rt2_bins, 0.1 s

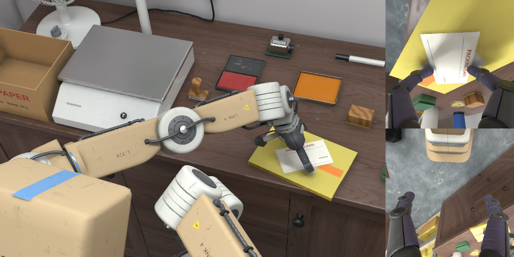R 285 20 218, 0 0 -100, 0 100 0, 126, tips 0 -74 146, 0 74 147. L 641 300 25, 33 -7 -94, 22 98 0, 60, tips 0 40 140, 0 -37 139. Camera 127 -417 1190, 20 61 -77, 90 -42 -10

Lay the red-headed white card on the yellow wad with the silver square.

0 128 128 128 128 128 128 0 128 128 128 128 128 128 128 130 136 128 128 128 116 128 130 130 128 126 130
